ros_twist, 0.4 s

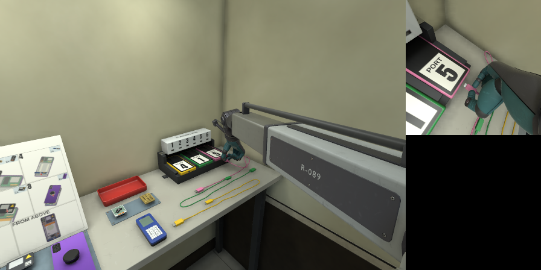R 787 -145 797, 6 40 -92, 28 -89 -37, 0, tips 19 35 105, 19 57 104, 7 34 77, -9 30 70, -18 31 62. Base. Camera 54 288 1253, 86 -37 -36, -40 -92 -1

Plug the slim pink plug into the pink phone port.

twist: {linear: {x: 0.002, y: 0.002, z: 0.002}, angular: {x: 0.08, y: 0.04, z: 0.04}}
gripper: {position: 0.000}
thumb: {thumb_x: 0.000, thumb_y: 0.000, thumb_z: 0.000}
index: {index_x: 0.000, index_y: 0.000, index_z: 0.000}
middle: {middle_x: 0.000, middle_y: 0.000, middle_z: 0.000}
ring: {ring_x: 0.000, ring_y: 0.000, ring_z: 0.000}
little: {little_x: 0.000, little_y: 0.000, little_z: 0.000}
cmd_vel: {linear: {x: 0.000, y: 0.000}, angular: {z: 0.000}}
